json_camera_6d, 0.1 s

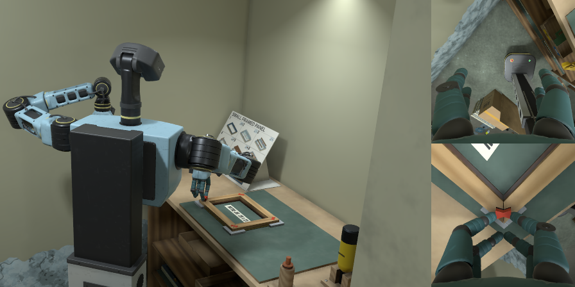R -64 215 2067, -6 95 29, -30 26 -92, 19, tips 19 -17 130, 19 18 131, -19 8 127, -19 -7 127. L -430 1 1905, -6 95 30, 96 13 -23, 112, tips 19 66 131, 19 -66 131, -19 -66 131, -19 66 131. Base. Camera 886, 6 -95 -30
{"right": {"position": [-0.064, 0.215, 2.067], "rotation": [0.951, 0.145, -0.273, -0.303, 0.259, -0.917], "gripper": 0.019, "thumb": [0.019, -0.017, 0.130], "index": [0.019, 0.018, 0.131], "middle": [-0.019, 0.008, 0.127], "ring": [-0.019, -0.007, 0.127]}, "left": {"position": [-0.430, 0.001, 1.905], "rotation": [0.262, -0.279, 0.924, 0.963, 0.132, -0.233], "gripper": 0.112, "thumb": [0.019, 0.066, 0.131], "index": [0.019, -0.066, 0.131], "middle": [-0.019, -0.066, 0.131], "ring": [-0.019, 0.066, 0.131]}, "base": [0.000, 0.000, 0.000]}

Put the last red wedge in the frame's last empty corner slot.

{"right": {"position": [-0.064, 0.221, 2.069], "rotation": [0.952, 0.141, -0.273, -0.302, 0.255, -0.919], "gripper": 0.005, "thumb": [0.019, -0.011, 0.128], "index": [0.019, 0.008, 0.127], "middle": [-0.019, 0.009, 0.127], "ring": [-0.019, -0.007, 0.127]}, "left": {"position": [-0.430, 0.001, 1.905], "rotation": [0.262, -0.279, 0.924, 0.964, 0.132, -0.233], "gripper": 0.112, "thumb": [0.019, 0.066, 0.131], "index": [0.019, -0.066, 0.131], "middle": [-0.019, -0.066, 0.131], "ring": [-0.019, 0.066, 0.131]}, "base": [0.000, 0.000, 0.000]}
